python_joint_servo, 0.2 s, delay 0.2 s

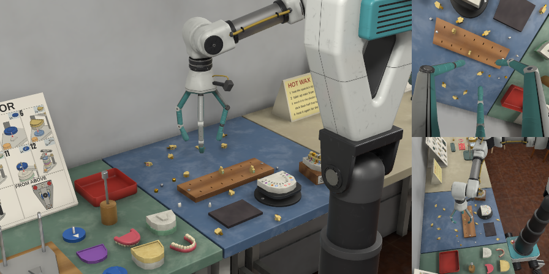R joints 81 24 -104 96 80 -74 -9, 566 -33 122, -1 0 -100, 12 99 0, 86, tips 0 -49 200, 43 25 200, -43 25 200. Torso joints 516. Base. Camera -753 878 869, 74 -52 -42, -58 -82 -1
arm.servo_j([1.418, 0.416, -1.816, 1.669, 1.401, -1.288, -0.155])
arm.gripper.move(0.086)
arm.move_thumb(0.000, -0.049, 0.200)
arm.move_index(0.043, 0.025, 0.200)
arm.move_middle(-0.043, 0.025, 0.200)
torso.move(0.516)
base.move(0.000, 0.000, 0.000)

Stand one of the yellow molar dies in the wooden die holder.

arm.servo_j([1.342, 0.295, -1.833, 1.435, 1.383, -1.228, -0.164])
arm.gripper.move(0.048)
arm.move_thumb(0.000, -0.028, 0.200)
arm.move_index(0.026, 0.015, 0.200)
arm.move_middle(-0.025, 0.015, 0.200)
